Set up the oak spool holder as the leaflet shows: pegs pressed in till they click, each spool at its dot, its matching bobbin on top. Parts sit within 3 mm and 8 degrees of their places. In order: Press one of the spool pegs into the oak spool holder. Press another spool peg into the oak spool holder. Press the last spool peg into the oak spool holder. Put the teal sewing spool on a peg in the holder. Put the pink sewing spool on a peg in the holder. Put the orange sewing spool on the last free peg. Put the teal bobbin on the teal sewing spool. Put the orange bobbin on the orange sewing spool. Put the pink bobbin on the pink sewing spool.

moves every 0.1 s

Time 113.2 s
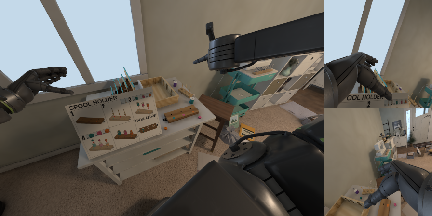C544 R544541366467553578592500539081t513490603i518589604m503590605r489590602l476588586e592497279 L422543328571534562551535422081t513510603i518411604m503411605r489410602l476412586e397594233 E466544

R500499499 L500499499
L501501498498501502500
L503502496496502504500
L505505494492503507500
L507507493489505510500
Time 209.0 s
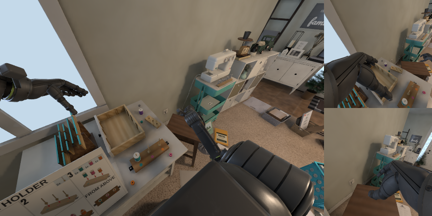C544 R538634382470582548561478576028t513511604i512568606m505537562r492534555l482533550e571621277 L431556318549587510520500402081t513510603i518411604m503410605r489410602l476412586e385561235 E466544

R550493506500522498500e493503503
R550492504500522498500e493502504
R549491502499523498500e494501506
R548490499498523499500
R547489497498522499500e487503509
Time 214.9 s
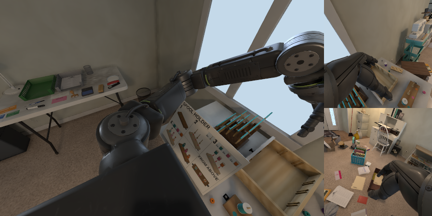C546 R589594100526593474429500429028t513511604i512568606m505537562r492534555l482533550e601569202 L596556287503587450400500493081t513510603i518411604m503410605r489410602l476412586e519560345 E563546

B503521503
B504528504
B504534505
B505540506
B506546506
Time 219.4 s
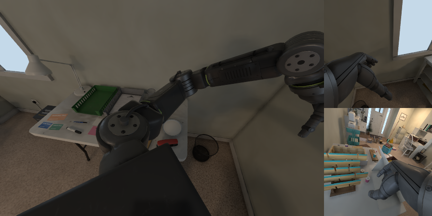C546 R590592099527592473429500429028t513511604i512568606m505537562r492534555l482533550e603569199 L597556287504586450400500493081t513510603i518411604m503410605r489410602l476412586e522560342 E563546

hold
hold
hold
hold
hold
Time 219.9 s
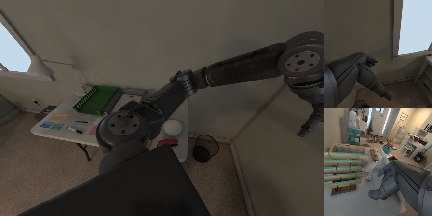C546 R590593100527593474429500429028t513511604i512568606m505537562r492534555l482533550e602569202 L597556287504587450400500493081t513510603i518411604m503410605r489410602l476412586e521560344 E563546

hold
hold
hold
hold
hold
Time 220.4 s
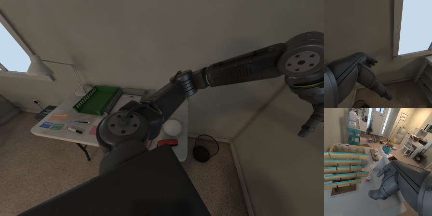C546 R590593100527593473429500429028t513511604i512568606m505537562r492534555l482533550e602569201 L597556287504586450400500493081t513510603i518411604m503410605r489410602l476412586e521560344 E563546

hold
E498500
E486500
E466499
E439498
E412497
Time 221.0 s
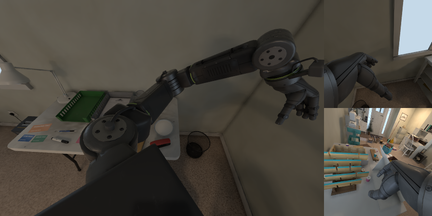C545 R610593116531593478442500419028t513511604i512568606m505537562r492534555l482533550e606569218 L586556302512586451403500477081t513510603i518411604m503410605r489410602l476412586e502560345 E554546

E387496
E365495
E348494
E334494
E326494
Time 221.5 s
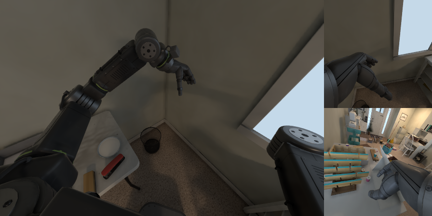C544 R659594224537593505514500401028t513511604i512568606m505537562r492534555l482533550e585570294 L512557342542586473446500416081t513510603i518411604m503410605r489410602l476412586e422561314 E510544

E323494
E325494
E333494
E346495
E364495
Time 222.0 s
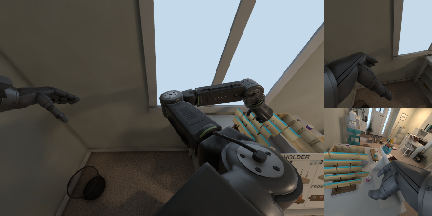C542 R603595351519593533587500450028t513511604i512568606m505537562r492534555l482533550e502570336 L420557308547586517533500406081t513510603i518411604m503410605r489410602l476412586e386562220 E458542

E385496
E410497
E438498
hold
hold
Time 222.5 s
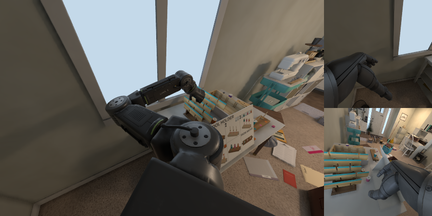C541 R548595381505593537599500488028t513511604i512568606m505537562r492534555l482533550e461571328 L396558271537586533567500426081t513510603i518411604m503410605r489410602l476412586e398562176 E435541

hold
hold
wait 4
R501506501e500505500 L502505501e500505500
R501513501e500513500 L502512501e500513500
R501522501e500521500 L501521501e500521500
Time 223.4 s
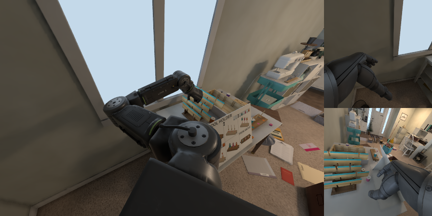C541 R546595382504593537599500489028t513511604i512568606m505537562r492534555l482533550e459571328 L395558269537586534568500427081t513510603i518411604m503410605r489410602l476412586e399562174 E434541

R501529500e500527499 L501528501e500527499
R501533500e500529499 L501532501e501530498
R501532500e500529499 L501531500e501530498
R502528501e500527500 L501527500e500528499
R502528501e500527500 L502527501e500527499
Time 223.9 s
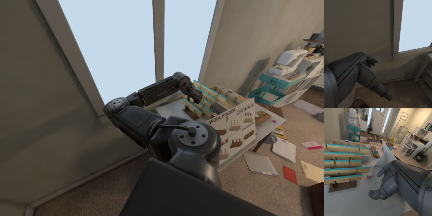C541 R546597381504593537599500489028t513511604i512568606m505537562r492534555l482533550e459573327 L395559269537586534568500427081t513510603i518411604m503410605r489410602l476412586e399564174 E434541

R502527501e500526500 L502526501e500526500
R501526501e500525500 L502525501e500525500
R501524501e500525500 L501523500e500525500
R501522500e500523500 L501521500e500523501
R501516500e500518501 L501515501e499518501
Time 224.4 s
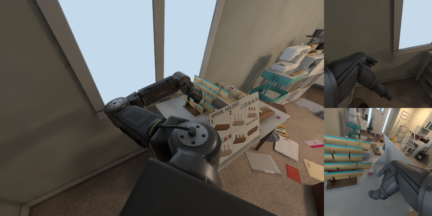C541 R546596382504593537599500489028t513511604i512568606m505537562r492534555l482533550e459572327 L395559269537586534568500427081t513510603i518411604m503410605r489410602l476412586e399563174 E434541

hold
hold
hold
hold
hold
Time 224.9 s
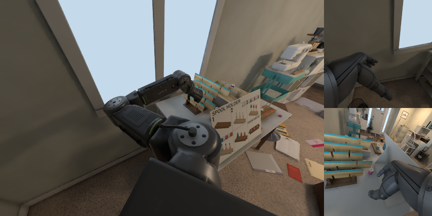C541 R546595381504593537599500489028t513511604i512568606m505537562r492534555l482533550e459570328 L395557269537586534568500427081t513510603i518411604m503410605r489410602l476412586e399562174 E434541

R507509501
R513518502
R521530503
R526537504
R531541503
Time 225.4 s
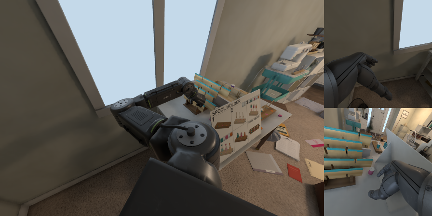C541 R553605383504593537599500489028t513511604i512568606m505537562r492534555l482533550e463575330 L395557269537586534568500427081t513510603i518411604m503410605r489410602l476412586e399562174 E434541

R532542502500501499500
R534541501499501499500
R535540500
R537538499
R537536499500501499500
